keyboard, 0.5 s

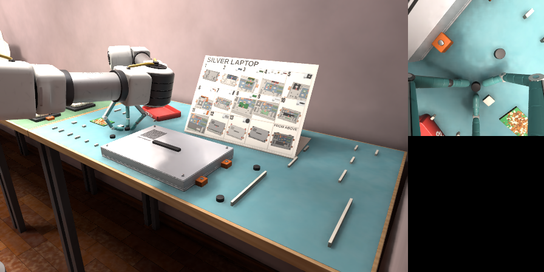R -299 435 1061, 0 100 0, -93 0 37, 30, tips 0 -21 167, 18 11 168, -19 11 168. Base. Camera 418, 0 39 92, 100 1 0

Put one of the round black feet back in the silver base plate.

> d1 f3 w1 x5 thumb 0 5 0 index -4 -3 0 middle 4 -3 0
